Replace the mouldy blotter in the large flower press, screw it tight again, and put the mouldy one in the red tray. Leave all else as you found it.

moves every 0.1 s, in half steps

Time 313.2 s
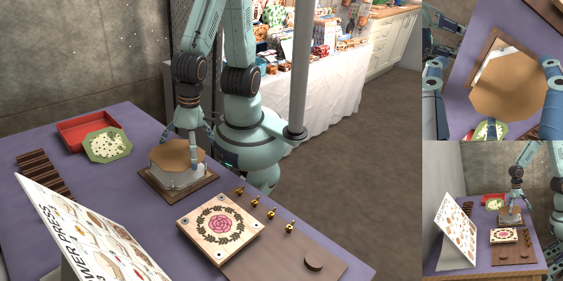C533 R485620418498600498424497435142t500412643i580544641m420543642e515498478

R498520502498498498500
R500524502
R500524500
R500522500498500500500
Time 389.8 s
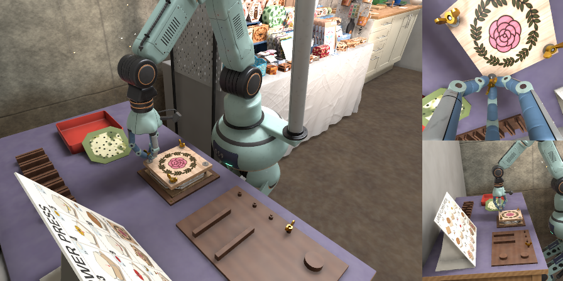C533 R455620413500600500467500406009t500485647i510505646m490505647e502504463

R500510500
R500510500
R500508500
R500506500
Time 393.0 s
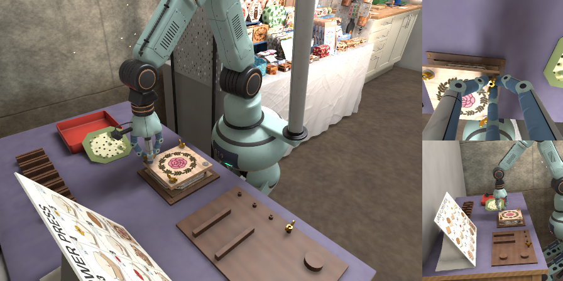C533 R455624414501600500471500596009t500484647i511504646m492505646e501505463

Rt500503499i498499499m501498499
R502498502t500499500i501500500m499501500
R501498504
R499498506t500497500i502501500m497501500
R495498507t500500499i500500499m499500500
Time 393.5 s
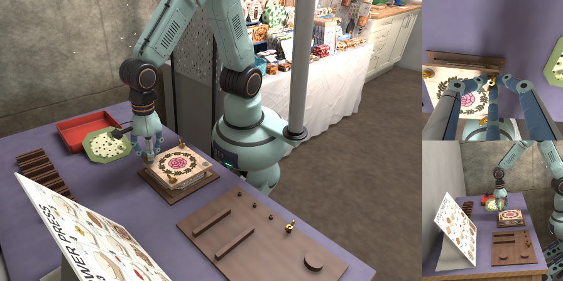C533 R455623415501600500471500596013t500481648i513505646m491507646e502504463

R489498507t500494499i506504500m491505500
R483498508i505504500m492504500
R476500511t500487498i513509501m485508501
R474500517t500494498i506505500m493503500
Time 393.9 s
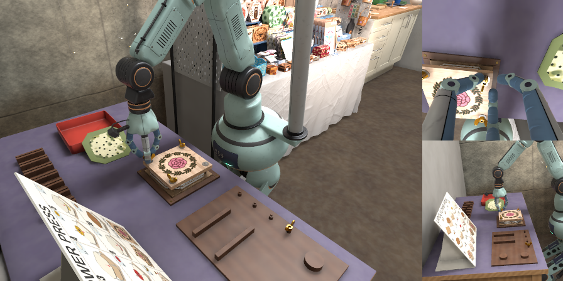C533 R452623416501600500471500596030t500472647i519509646m482511646e501505463

R478500527t500490498i509507500m490505500
R485500536500498500500t500498500i505504500
R497500540500480500500
R509502536502460500500t500506500
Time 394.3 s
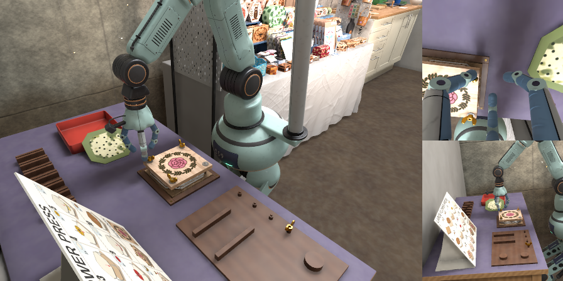C533 R448623423501600499466501594051t500461647i527515646m473516646e501504465

R526502518502450500500t500507499
R538504499502448500500t500506499
R532502474500448500500t500503500
R516502456500448500500
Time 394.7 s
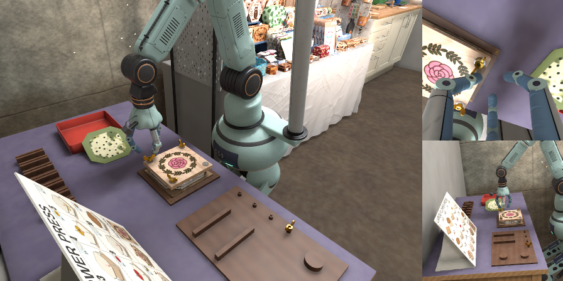C533 R454623423500600500434500576046t500471645i527515647m473516646e503503466

R495500449500450500500t500499501
R476500450500450500500t500498501
R467500461500450500500t500497501
R467500477500454500500
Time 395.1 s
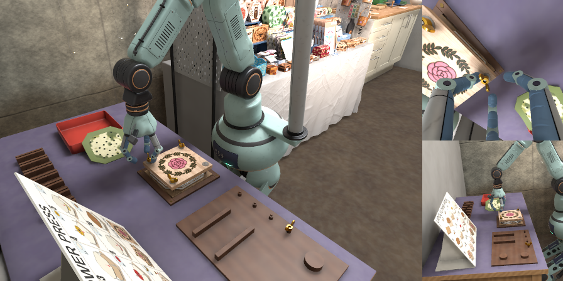C533 R451623413500600501411500546047t500469647i527515647m473516646e499506461

R477500489500472500500
Rt500501500
R496500499t500503500
hold
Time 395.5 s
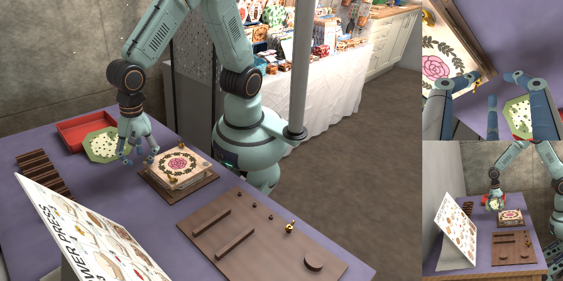C533 R448623412501600501406500534050t500465648i527516647m473516646e497507460

R494500501500498500500t500504499
R480502499498482502500t500505499
R468502500498464502500t500506498
R470500516500454500500
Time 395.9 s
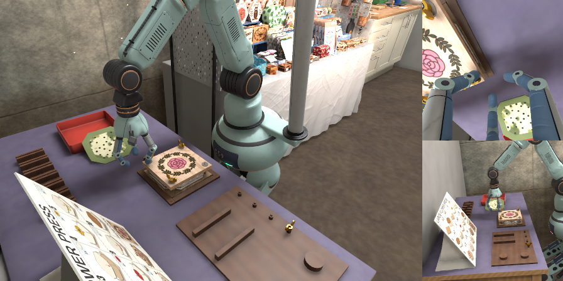C533 R445623411500600500402500520050t500464648i527515647m473516646e496508459

R485500534502450500500t500507498
R517502537500450500500t500506498
R544500520500450500500
R554502489500450500500t500498501
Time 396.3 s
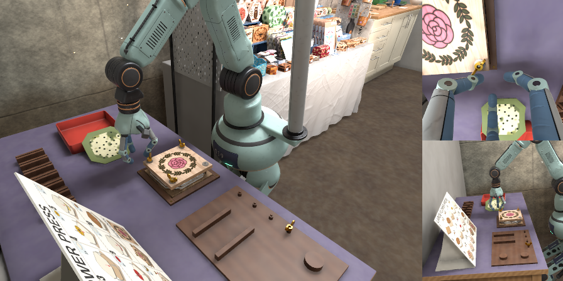C533 R447623417500600500401500484043t500474644i527516647m473516646e498506462

R548502460500450500500t500496502
R522502442500452500500t500494502
R496500437500452500500t500494501
R472500452500450500500t500496501
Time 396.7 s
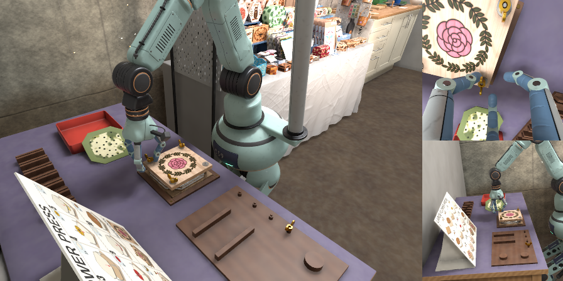C533 R452624408500600500412500452047t500469647i527516647m473516646e498507458

R457500478500452500500
R462500511500452500500
R479502538500450500500t500504499
R512502546500450500500t500502499
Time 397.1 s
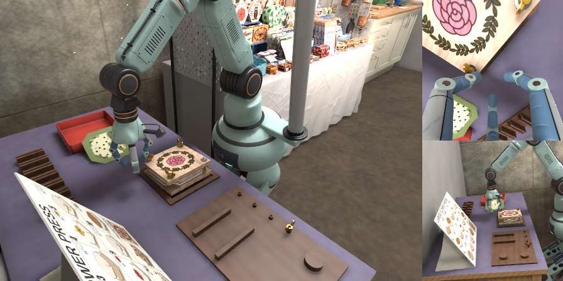C533 R446624406500600500439500421046t500470646i527516647m472516646e495509457

R541502540500450500500
R562502516500450500500t500494502
R564502486500452500500
R546500460500452500500t500495502
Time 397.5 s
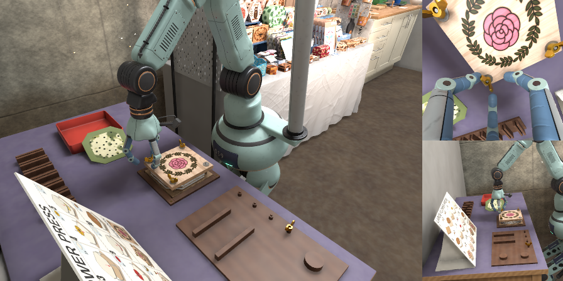C533 R456624409500600500472500404047t500468647i527516647m472516646e501505461

R519500446500452500500
R488500454500452500500t500501500
R467500475500452498500t500504499
R462500509500452500500t500505499
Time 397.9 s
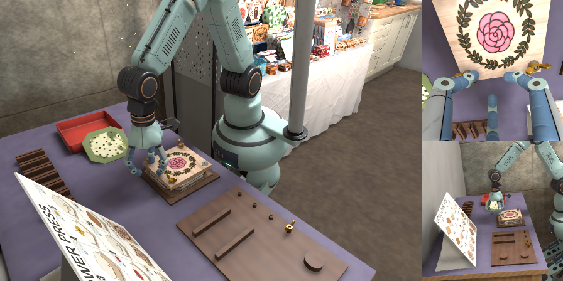C533 R457624400500600500507500400049t500466647i527516647m472516646e499508456

R469502538500448500500t500504499
R497502556500448500500
R527502558500450500500t500497500
R552502537500452500500
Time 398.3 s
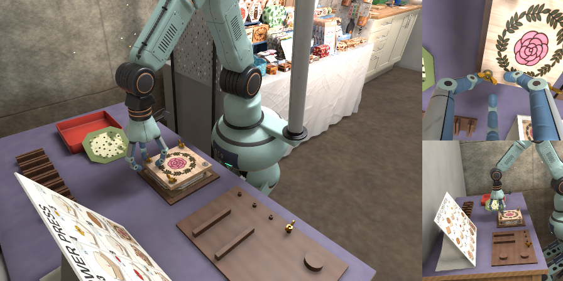C533 R454624408500600500540500408045t500472646i527516647m472516646e500506461

R563500512500450500500t500496501
R555500483500450500500
R531500462500452500500
R497500459500452498500t500503499
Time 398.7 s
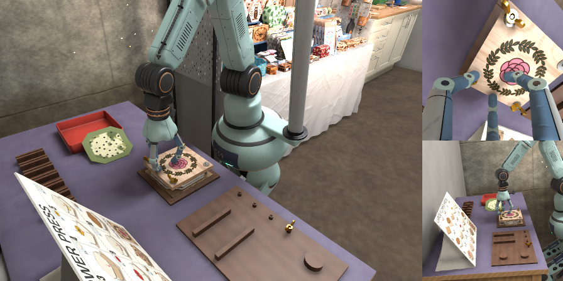C533 R466624409500600500571500429050t500465647i527516647m472516646e504504462

R469500474500452498500t500504499
R457500502500452500500t500504499
R458500529500454502500
R474502541500470500500t500497501
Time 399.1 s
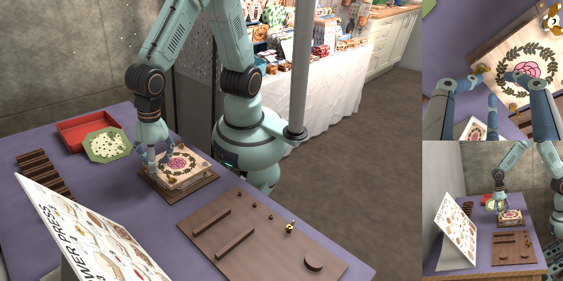C533 R460624407500600500593500462044t500473645i527516646m472516646e502505460

R493502537t500495501
R503502523t500496501
R503500510t500497501
hold
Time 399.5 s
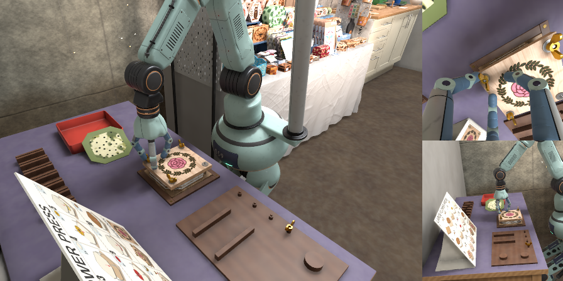C533 R459624412500600500595500467048t500468647i527516646m472516646e502504462

hold
R501500506500470500500
R503498510500444500500
R501488508500458500500
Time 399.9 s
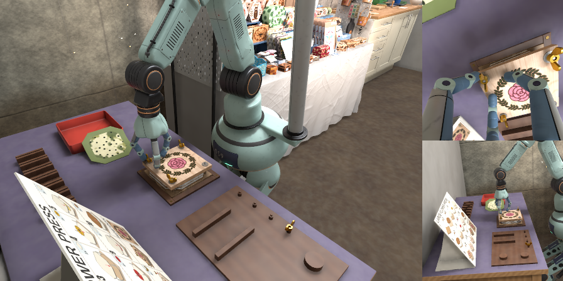C533 R459624413500600500599500488048t500467647i527516646m472516646e503504463

R502478500500486500500t500501500
R509472493500500500500
R522472487500508500500t500506499i496498500m504498500
R544480474500514500500t500504499i496498499m504498499
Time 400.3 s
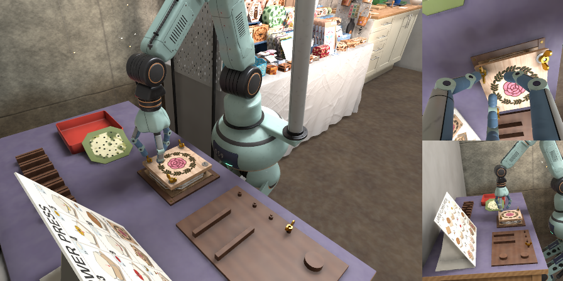C533 R461619412500600500600500492046t500469647i527515647m473516646e506502466

R566492458500520500500t500504500i497498500m503498500
R586500447500528500500t500502499i497498499m502498499
R599502437500532498500t500506498i494496498m506496498
R608500432500534498500t500502500i498499500m501499500
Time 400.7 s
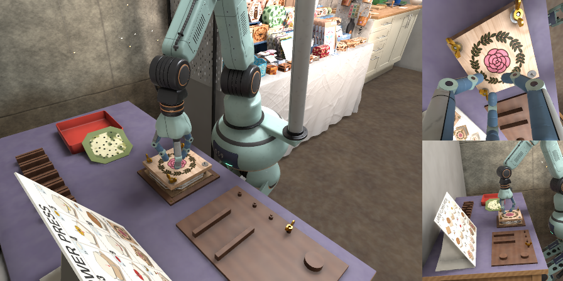C533 R479618401500600500596500473036t500474646i522513646m477513645e509502464

R610500432498534498500t500504499i496498499m504498499
R610500432498534498500t500497502i503502502m498502502
R610500430498536498500t500497501i503502501
R610500430498536498500
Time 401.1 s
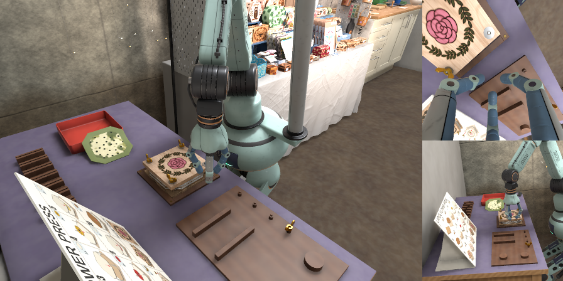C533 R500617388500600500588501452034t500475646i521512646m479512646e511504457

R610502430498534498500
R610502430498534498500m499500500
R610502430498534498500
R606512431498528498500
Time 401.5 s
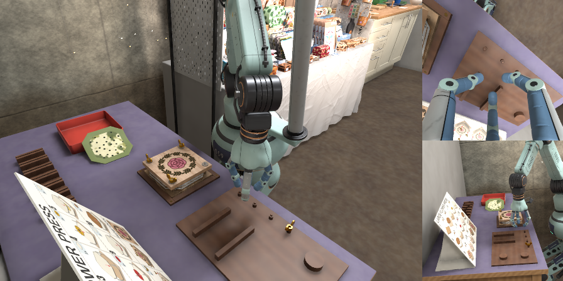C533 R527618372500600500571500429038t500473647i524514646m477513647e517508445

R602522435500522498500
R588532445
R570536457498504498500
R544528472
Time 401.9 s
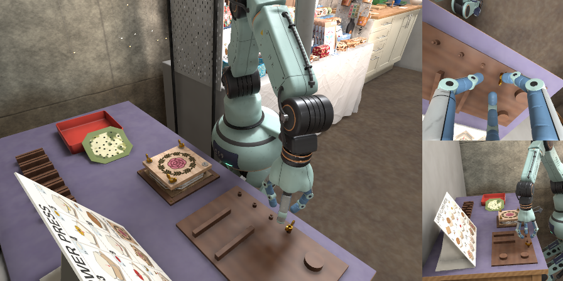C533 R546624360500600501563501422039t500473647i524514646m477513647e526516432

R527518481
R513508492
R504504499
hold
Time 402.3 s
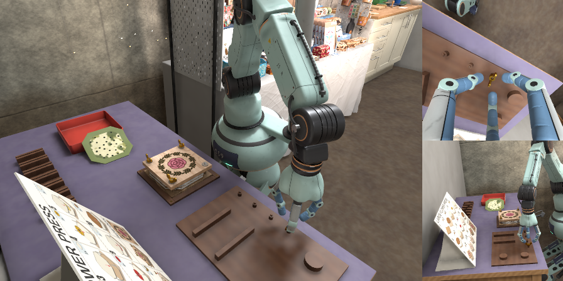C533 R550626358500600500563500422039t500473647i524514646m477513647e527518429

R498500500
hold
hold
hold
R500508500t500505500i496498500m505497500
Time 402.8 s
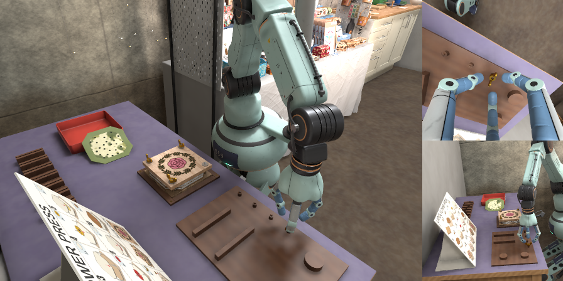C533 R549626358501600500563500422039t500473647i524514646m477513647e527518429

R500516498500498502500
R500522498500496502500t500505500i496498500
R500524498500496500500t500502499i498499499m503499499
R498522498500496500500t500505498i494496497m507496497
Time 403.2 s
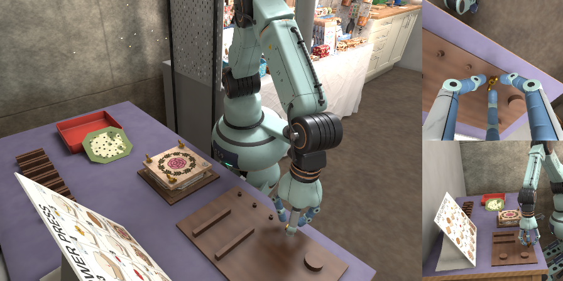C533 R549631357500600500565500424028t500478646i519511646m482511646e528519427

R498518498t500502499i498499499m503498499
R500510500500498500500t500504499i495497498m505497498
Rt500506498i493496497m507496497
R500500500t500506498i492495497m508495496
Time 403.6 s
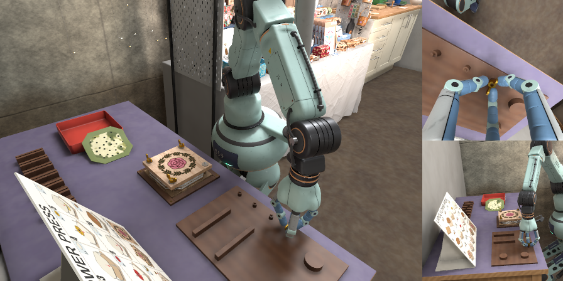C533 R549633357500600500566500425014t500484644i513508643m488507644e528520426

Rt500501502i501500503m500500502
Rt500495503i502501504m494503503
Rt500495502i501500503
Ri497498501
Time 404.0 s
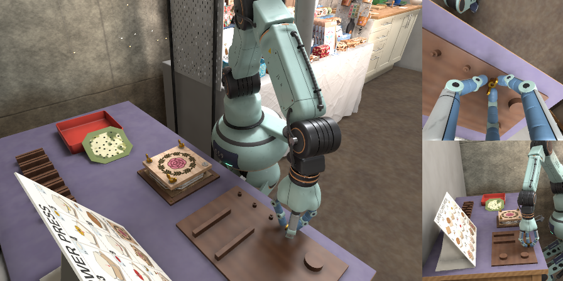C533 R549633357500600500566500425020t500480647i514508647m484509646e528520426

Ri496497500
Ri495497500
Ri495497500
Rt500503499i496498498m503498499
